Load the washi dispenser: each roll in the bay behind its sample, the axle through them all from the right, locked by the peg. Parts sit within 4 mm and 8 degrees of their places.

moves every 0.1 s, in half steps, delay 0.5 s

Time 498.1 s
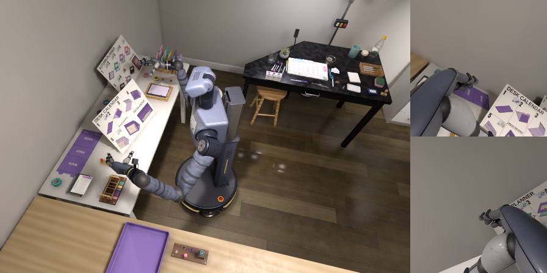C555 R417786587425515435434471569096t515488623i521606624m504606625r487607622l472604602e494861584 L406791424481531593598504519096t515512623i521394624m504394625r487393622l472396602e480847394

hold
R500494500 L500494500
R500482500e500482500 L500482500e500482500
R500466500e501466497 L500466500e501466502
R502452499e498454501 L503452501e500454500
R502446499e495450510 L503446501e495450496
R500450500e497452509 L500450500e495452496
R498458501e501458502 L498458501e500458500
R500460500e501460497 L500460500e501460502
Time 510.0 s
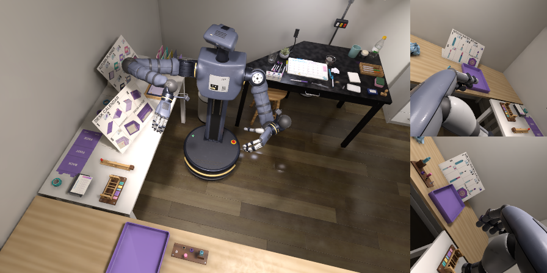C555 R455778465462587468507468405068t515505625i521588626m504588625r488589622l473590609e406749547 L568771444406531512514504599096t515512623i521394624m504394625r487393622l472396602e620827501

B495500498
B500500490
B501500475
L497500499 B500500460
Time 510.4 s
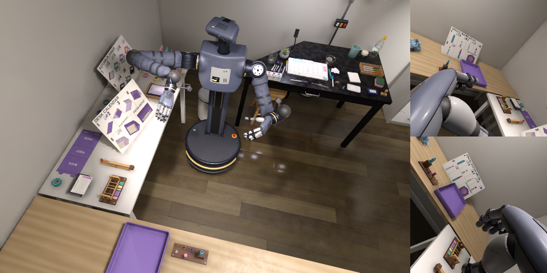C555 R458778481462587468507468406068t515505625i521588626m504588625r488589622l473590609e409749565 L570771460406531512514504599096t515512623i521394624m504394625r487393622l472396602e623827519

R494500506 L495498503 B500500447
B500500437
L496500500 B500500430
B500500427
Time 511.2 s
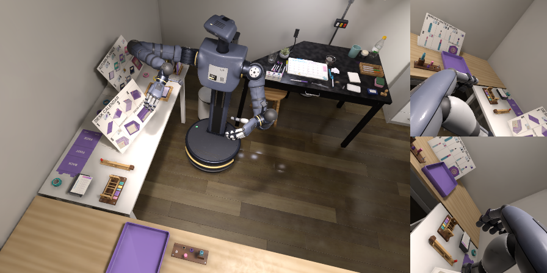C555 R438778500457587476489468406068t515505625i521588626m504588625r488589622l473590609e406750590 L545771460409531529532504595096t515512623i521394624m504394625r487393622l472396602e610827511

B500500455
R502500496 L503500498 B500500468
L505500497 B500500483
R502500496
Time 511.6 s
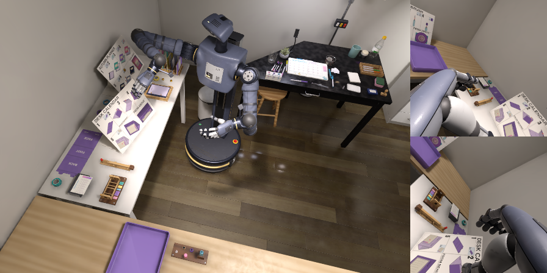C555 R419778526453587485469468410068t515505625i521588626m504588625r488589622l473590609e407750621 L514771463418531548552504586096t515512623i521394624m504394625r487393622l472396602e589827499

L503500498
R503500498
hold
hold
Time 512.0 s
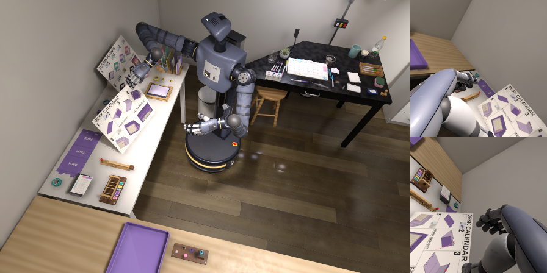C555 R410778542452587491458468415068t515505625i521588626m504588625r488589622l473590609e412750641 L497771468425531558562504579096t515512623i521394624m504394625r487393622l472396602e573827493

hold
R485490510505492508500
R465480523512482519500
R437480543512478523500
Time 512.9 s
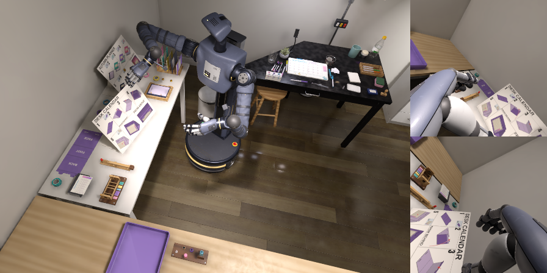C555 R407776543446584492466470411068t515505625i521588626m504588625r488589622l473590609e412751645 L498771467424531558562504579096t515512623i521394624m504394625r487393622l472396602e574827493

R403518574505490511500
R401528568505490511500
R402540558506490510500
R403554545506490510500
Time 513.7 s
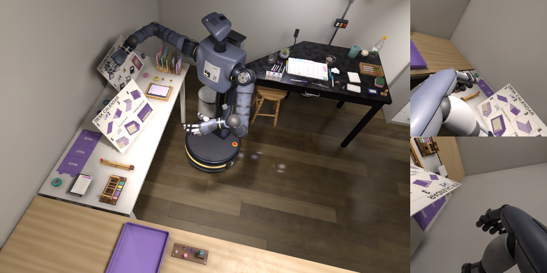C555 R367778573431572488492477403068t515505625i521588626m504588625r488589622l473590609e426769674 L498771467424531558562504579096t515512623i521394624m504394625r487393622l472396602e574827493

R457606459504492507500
R466606451503494508500e459486432 Le500500500
R472602449503496508500e458488427
R474590452503494508500e465510427 Le500500500
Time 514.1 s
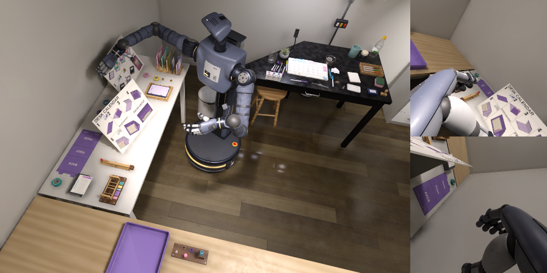C555 R347793579427567487500481402068t515505625i521588626m504588625r488589622l473590609e426769674 L498771467424531558562504579096t515512623i521394624m504394625r487393622l472396602e574827493

R482594457505494504500e473540436 Le500500500
R484592460503494505500
R487592465503494505500
R490590473503494505500
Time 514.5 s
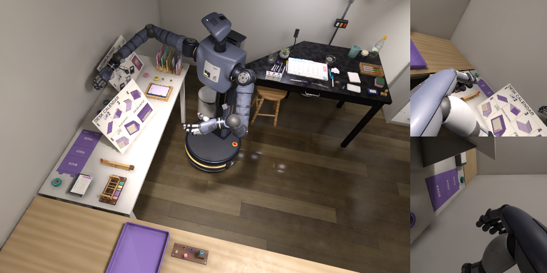C555 R337815572425564486506485401068t515505625i521588626m504588625r488589622l473590609e418767662 L498771467424531558562504579096t515512623i521394624m504394625r487393622l472396602e574827493

R495582477503494505500
R501568490503494505500
R505548497502494506500
R504524502
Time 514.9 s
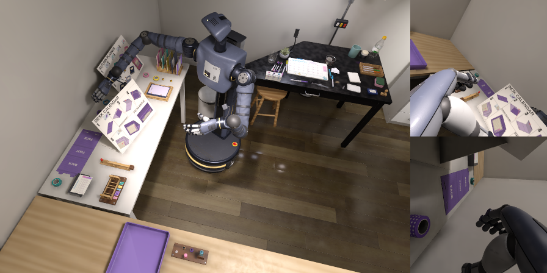C555 R331834562422561484510487401068t515505625i521588626m504588625r488589622l473590609e412774649 L498771467424531558562504579096t515512623i521394624m504394625r487393622l472396602e574827493

R503508501501500502500
hold
hold
R499516498
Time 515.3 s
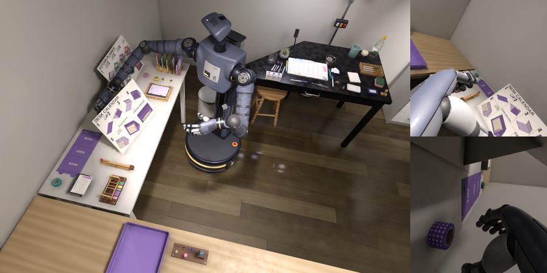C555 R330852558421558482515490402068t515505625i521588626m504588625r488589622l473590609e411785639 L498771467424531558562504579096t515512623i521394624m504394625r487393622l472396602e574827493

R498532497
R498542494
R498540494
R500536496
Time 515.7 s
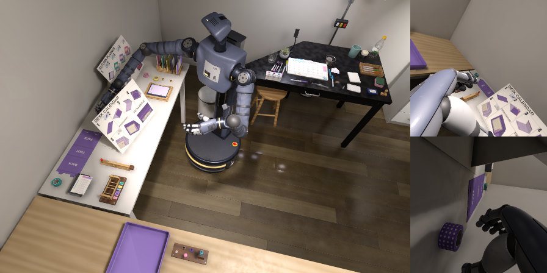C555 R330855558420557482516491402068t515505625i521588626m504588625r488589622l473590609e411787639 L498771467424531558562504579096t515512623i521394624m504394625r487393622l472396602e574827493

R499526498
R499514498
hold
hold
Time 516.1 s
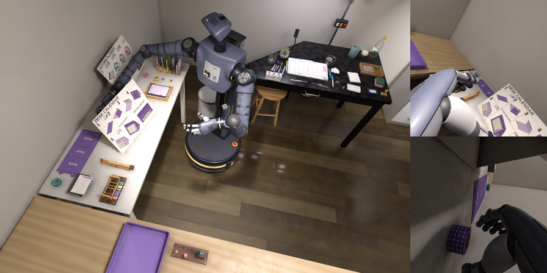C555 R330862557420557482516491402068t515505625i521588626m504588625r488589622l473590609e412792634 L498771467424531558562504579096t515512623i521394624m504394625r487393622l472396602e574827493

hold
Rt500508500i500493500m500492500r500492500l500490501
Rt500511500i500489500m500488500r500488500l500489501
Rt500510500i500490500m500494500l500496500
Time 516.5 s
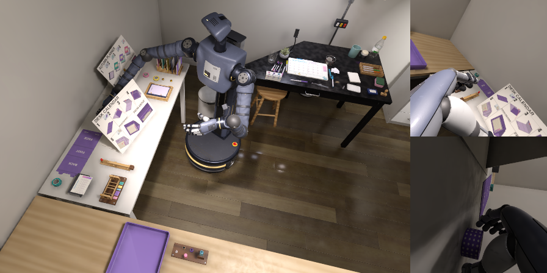C555 R330866557420557482516491402068t515505625i521588626m504588625r488589622l473590609e412794632 L498771467424531558562504579096t515512623i521394624m504394625r487393622l472396602e574827493

Rt500503500m500495500l500498499
Rt500503500r500498500
Rt500510498i500494499m500496499r500495500l500493500
Rt501523495i500488497m500495498
Rt502526494i500486497m500493498
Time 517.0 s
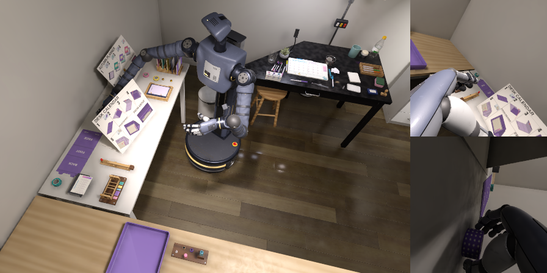C555 R330867557420557482516491402049t515515625i521578626m504579625r488579622l473581610e412794632 L498771467424531558562504579096t515512623i521394624m504394625r487393622l472396602e574827493

R500490500t501519496i499489498m500494499
R500472500t501516497m500493499r500497500l500497500
R500458500t501512498i500490499m500494499
R500450500t501510499i500492500m500495500
R502460499t500508499i500493499
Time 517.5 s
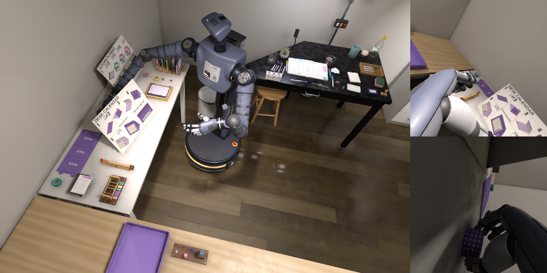C555 R330867557420557482516491402044t515518624i521577625m504578625r488573622l473575609e412794632 L498771467424531558562504579096t515512623i521394624m504394625r487393622l472396602e574827493

Rt500506499i500494499m500497499
R500496500t500505499i500496499m500498499
Rt500504500i500497500
Rt500504500i500498500
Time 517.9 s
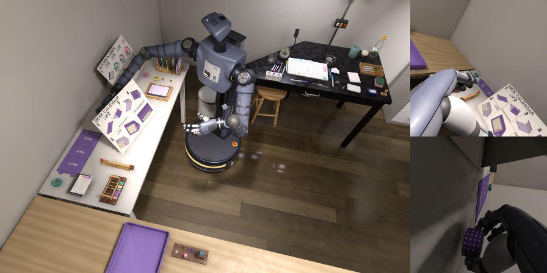C555 R330860557420557482516491402045t515517624i521577625m504577625r488571622l472572609e411790636 L498771467424531558562504579096t515512623i521394624m504394625r487393622l472396602e574827493

Rt500506500i500497500
R501494502
R504470507499502498500t500505500
R507440515498504497500
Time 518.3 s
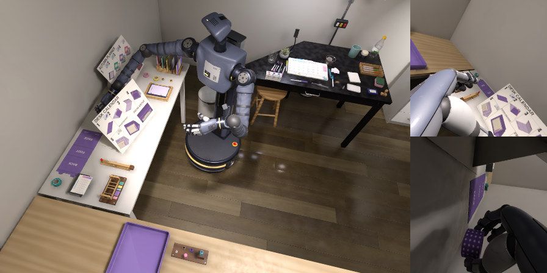C555 R330857557420557482516491402046t515515624i521576625m504576625r488570622l472572609e411789637 L498771467424531558562504579096t515512623i521394624m504394625r487393622l472396602e574827493

R512410523496506493500t500503500m500499500
R518390529496506493500i499498500
R525380532496506493500
R528378532495506492500t500503500
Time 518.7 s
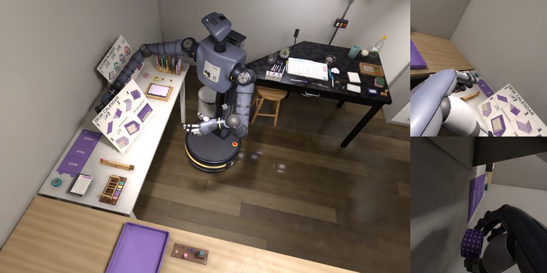C555 R330856557420557482516491402046t515515624i521576626m504576625r488570622l472572609e411788637 L498771467424531558562504579096t515512623i521394624m504394625r487393622l472396602e574827493

R532380532495508492500
R537382531496508491500
R539382532497506492500t500502500
R544380529496506493500
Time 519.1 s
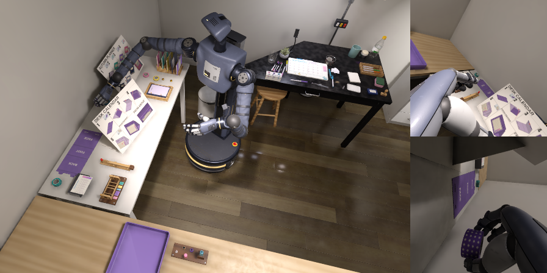C555 R332839561421559483512489401047t515514625i521576626m504577625r488570622l472572609e412778648 L498771467424531558562504579096t515512623i521394624m504394625r487393622l472396602e574827493

R549382525495508492500
R555384519494508487500
R563390502492510484500
R573398484488514481500
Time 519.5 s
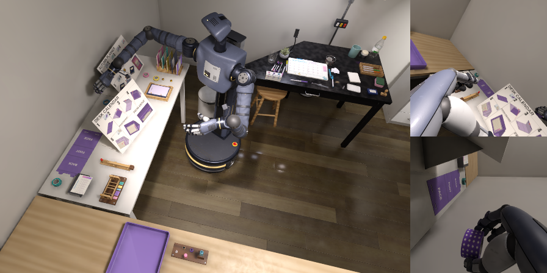C555 R339814568424563486506484401047t515514625i520576626m504577625r488570622l472572609e418768662 L498771467424531558562504579096t515512623i521394624m504394625r487393622l472396602e574827493

R580416458487518475500
R585436436484518472500
R578468414483518470500
R568496399483518470500e463468431
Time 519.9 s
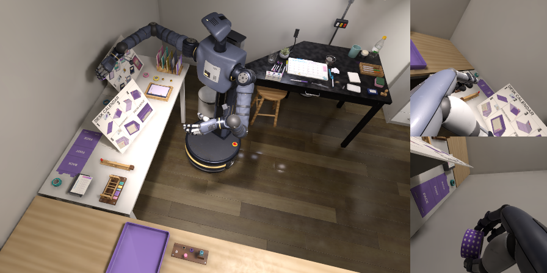C555 R350789574428568487500480402047t515514625i520576626m504576625r488570622l472572609e424768671 L498771467424531558562504579096t515512623i521394624m504394625r487393622l472396602e574827493

R559518391483516473500e464464421
R552526388484514475500
R549538388485514476500
R544542387486514478500
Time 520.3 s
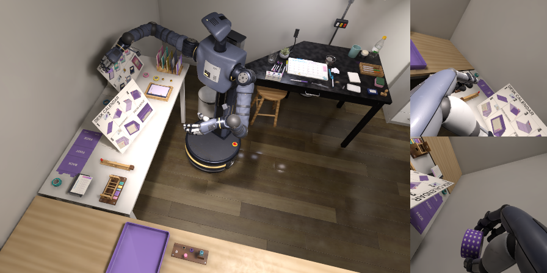C555 R367771566438578487484472405047t515514625i520576626m504576625r488570622l472572609e421765667 L498771467424531558562504579096t515512623i521394624m504394625r487393622l472396602e574827493

R539544387486512478500
R538546388486512478500e485498398
R539548390486512478500e492498398
R537548391487512480500
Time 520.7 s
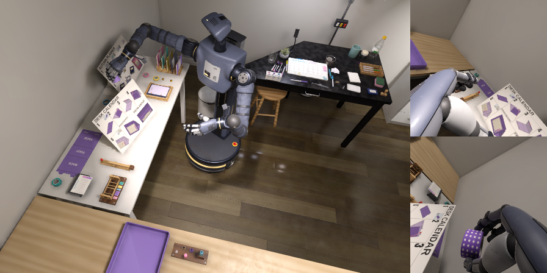C555 R380774544454587484467466412047t515514625i520576626m504576625r488570622l472572609e413759651 L498771467424531558562504579096t515512623i521394624m504394625r487393622l472396602e574827493

R534550390487510480500
R534550390485510481500
R532552391486510483500
R532552394488510481500e525526398
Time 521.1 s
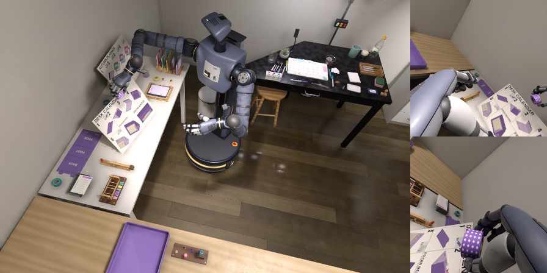C555 R389783519467592479453465419047t515514625i520576626m504576625r488570622l472572609e408757629 L498771467424531558562504579096t515512623i521394624m504394625r487393622l472396602e574827493

R528548403489510483500
R524540416489510486500
R517532434491508489500
R512524452493504493500
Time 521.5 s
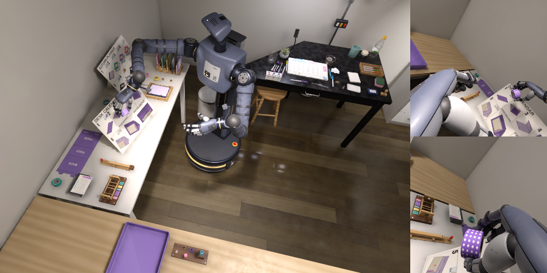C555 R397794496479594473441466427047t515514625i520576626m504576625r488570622l472572609e409761607 L498771467424531558562504579096t515512623i521394624m504394625r487393622l472396602e574827493

R505512475
hold
hold
hold
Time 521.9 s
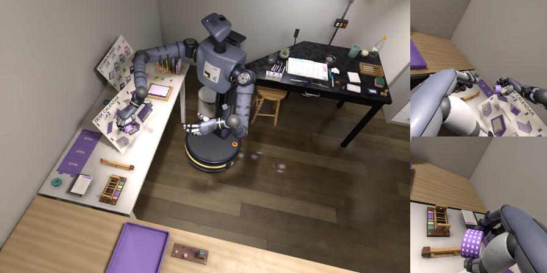C555 R405805472490594466431469435047t515514625i520576626m504576625r488570622l472572609e416768584 L498771467424531558562504579096t515512623i521394624m504394625r487393622l472396602e573827492

hold
hold
B500500501
B500500506
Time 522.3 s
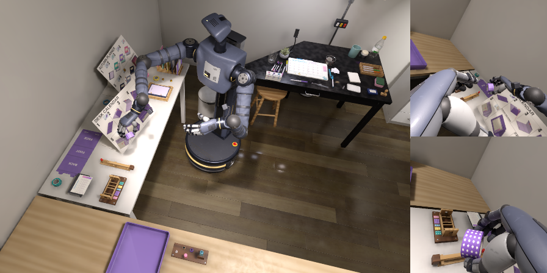C555 R406808468491593464430469436047t515514625i520576626m504576625r488570622l472572609e418770581 L498771467424531558562504579096t515512623i521394624m504394625r487393622l472396602e573827492

B500500514
B500500523
R503498498 L503500498 B500500530
B500500537
B500500543
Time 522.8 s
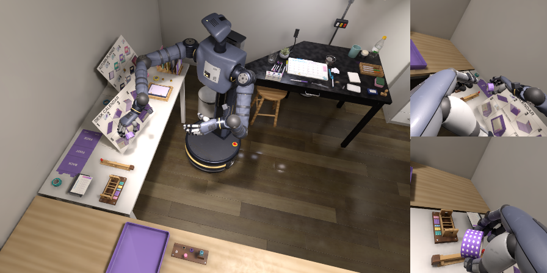C555 R406808467491593464430469436047t515514625i520576626m504576625r488570622l472572609e418770581 L498771467424531558562504579096t515512623i521394624m504394625r487393622l472396602e573827492

R502500499 L503500501 B500500550
B500500556
B500500561
R504498500 B500500566
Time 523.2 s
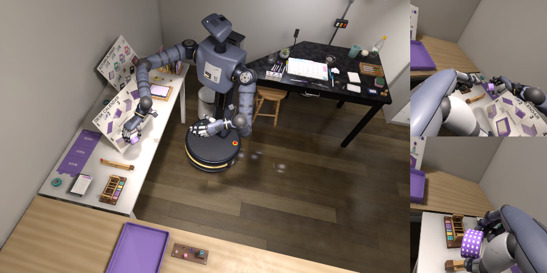C555 R416808458494593464435469431047t515514625i520576626m504576625r488570622l472572609e419770574 L508771464420531552556504583096t515512623i521394624m504394625r487393622l472396602e580827494

B500500571
L501498502 B500500575
B500500578
B500500581
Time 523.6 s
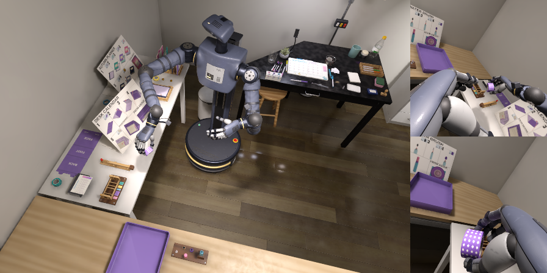C555 R439808440500593463446469422047t515514625i520576626m504576625r488570622l472572609e424770556 L529771460413531539542504591096t515512623i521394624m504394625r487393622l472396602e595827500

L501500502 B500500583
B500500585
L501500502 B500500586
B500500586
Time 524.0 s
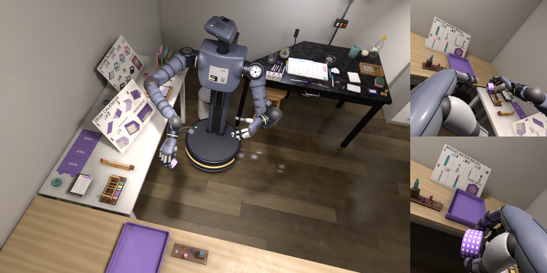C555 R482808419508593464466469411047t515514625i520576626m504576625r488570622l472572609e440770526 L563771460406531517519504598096t515512623i521394624m504394625r487393622l472396602e619827517

B500500585
R500500500 B500500584
B500500582
B500500580
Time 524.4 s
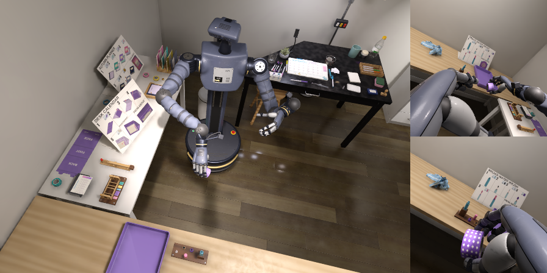C555 R523808409516593467486469406047t515514625i520576626m504576625r488570622l472572609e456770507 L593771468405531496497504600096t515512623i521394624m504394625r487393622l472396602e633827533

B500500577
B500500573
R498498501 B500500568
B500500563
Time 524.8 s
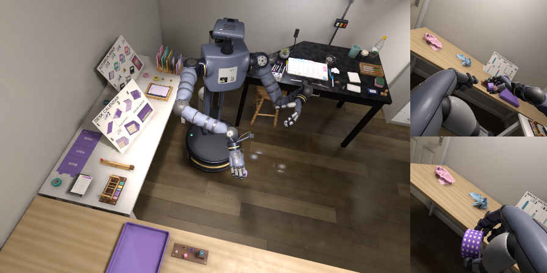C555 R571808410524593472510469406047t515514625i520576626m504576625r488570622l472572609e482770488 L625771484409531473473504596096t515512623i521394624m504394625r487393622l472396602e647827557

L497498499 B500500557
B500500551
R497500499 B500500545
L499500498 B500500539
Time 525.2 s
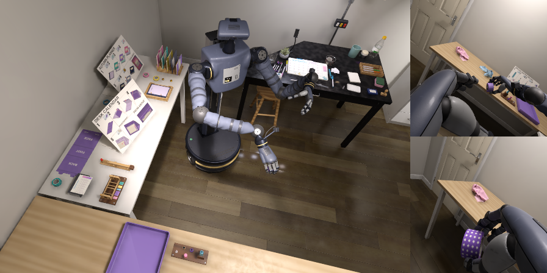C555 R613808421529593478531469410047t515514625i520576626m504576625r488570622l472572609e509770477 L649771505417531453452504588096t515512623i521394624m504394625r487393622l472396602e655827582

R497500499 B500500532
B500500524
R496498498 B500500517
L496500498 B500500509
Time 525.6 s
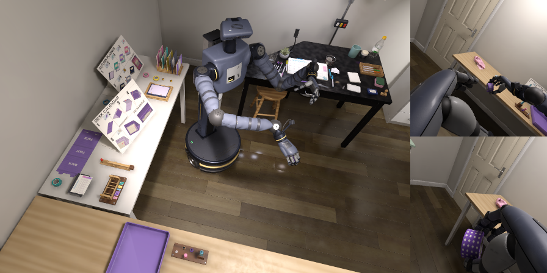C555 R641808434533593483546469417047t515514625i520576626m504576625r488570622l472572609e531770473 L663771524426531440438504578096t515512623i521394624m504394625r487393622l472396602e656827601

R496500498
B502500495
B506500488
L501500497 B509500481
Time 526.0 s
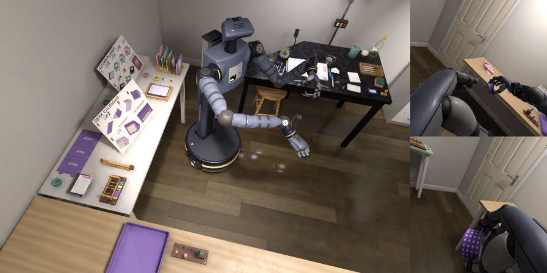C555 R655808444534593486553469421047t515514625i520576626m504576625r488570622l472572609e544770472 L669771534432531434431504573096t515512623i521394624m504394625r487393622l472396602e655827612

B512500476
L500500496 B514500470
R499498498 B517500464
R497498499502502499500 B520499459
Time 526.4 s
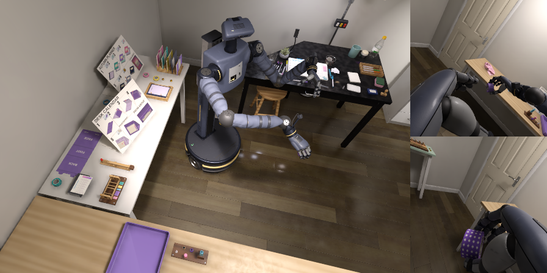C555 R655807442534593486552468421047t515514625i520576626m504576625r488570622l472572609e544770471 L669771533431531434432504573096t515512623i521394624m504394625r487393622l472396602e656827611

L499500498 B524499453
R498502497 B526499449
B528499444
L499500498 B530498439
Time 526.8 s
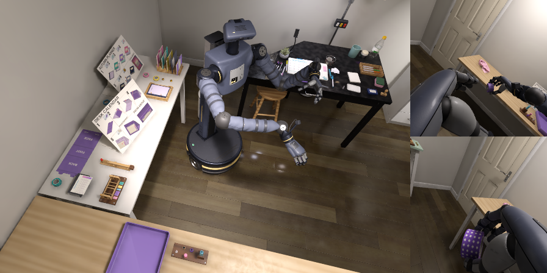C555 R647808431533593483547469417047t515514625i520576626m504576625r488570622l472572609e540770468 L668771520427531439437504577096t515512623i521394624m504394625r487393622l472396602e659827602

R497500499 B533498434
B535498431
B537498428
R499500498 L499500498 B538497424
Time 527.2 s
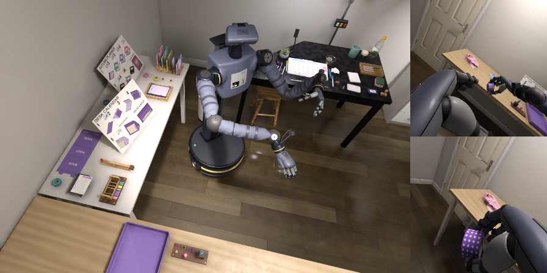C555 R625808407530593479532469410047t515514625i520576626m504576625r488570622l472572609e524770461 L660771492418531452450504587096t515512623i521394624m504394625r487393622l472396602e666827572

B539497421
R496498500 B541497419
B542497418
B542496415
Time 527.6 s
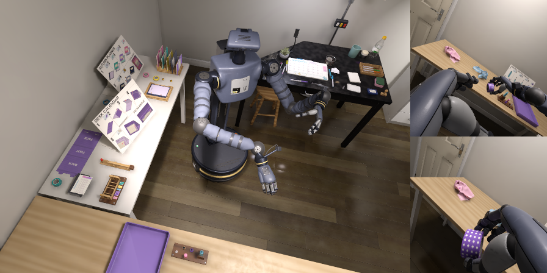C555 R598808386526593474515469406047t515514625i520576626m504576625r488570622l472572609e510770457 L647771463411531467466504594096t515512623i521394624m504394625r487393622l472396602e667827546

B543496414
B544496414
B544496415
L498500501 B543496414
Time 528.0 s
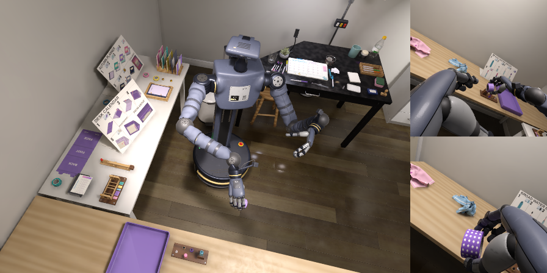C555 R556808366519593468493469405047t515514625i520576626m504576625r488570622l472572609e488770456 L622771429405531489490504599096t515512623i521394624m504394625r487393622l472396602e661827505

B543496416
B543496417
B542496418
B540496419
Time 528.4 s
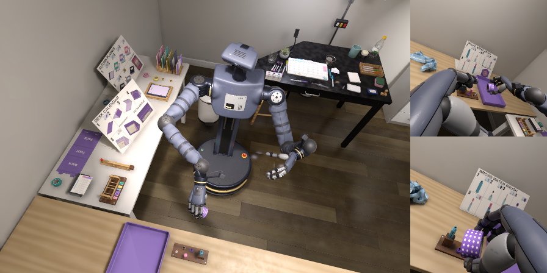C555 R506808356510593464469469410047t515514625i520576626m504576625r488570622l472572609e464770460 L586771400406531514516504599096t515512623i521394624m504394625r487393622l472396602e643827464

B539496422
B538497426
B537497430
B535497432
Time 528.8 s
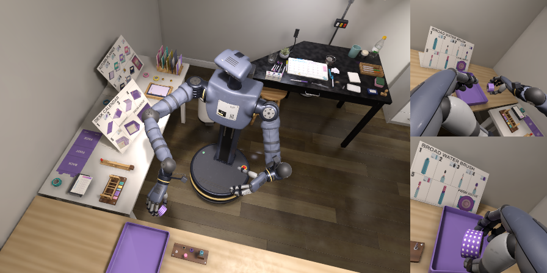C555 R450808360500593463444469423047t515514625i520576626m504576625r488570622l472572609e437770474 L540771379414531540543504590096t515512623i521394624m504394625r487393622l472396602e608827420

B533497434
B531497440
R501498502 L502498503 B528498445
B526498451
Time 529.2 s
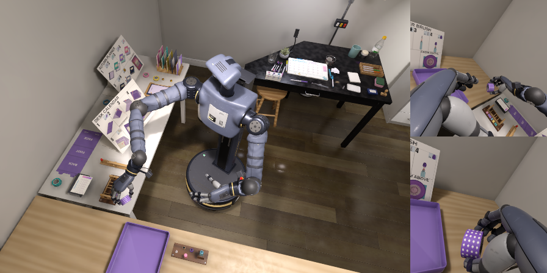C555 R412808372492593464430469436047t515514625i520576626m504576625r488570622l472572609e424770485 L504771373423531557560504580096t515512623i521394624m504394625r487393622l472396602e584827402

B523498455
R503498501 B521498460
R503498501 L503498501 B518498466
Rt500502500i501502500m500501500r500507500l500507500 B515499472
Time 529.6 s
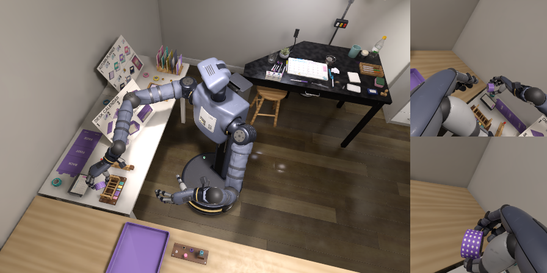C555 R375808394485593466418469452047t515514625i520576626m504576625r488570622l472572609e410770503 L465771375438531572576504565096t515512623i521394624m504394625r487393622l472396602e545827384

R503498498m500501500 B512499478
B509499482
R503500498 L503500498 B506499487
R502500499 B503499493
